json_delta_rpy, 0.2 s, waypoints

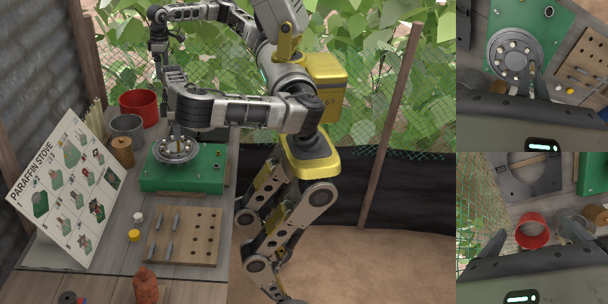R 423 -363 236, 0 0 -100, 19 98 0, 110. L 384 3 180, 0 0 -100, 0 100 0, 10. Base. Camera 363 1114 947, -10 -79 -60, -99 13 0

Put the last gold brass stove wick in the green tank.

{"left": {"position": {"x": 1.0, "y": 0.6, "z": -12.0}, "rotation": {"roll": -0.7, "pitch": 0.3, "yaw": 0.0}, "grip": 0.07}}
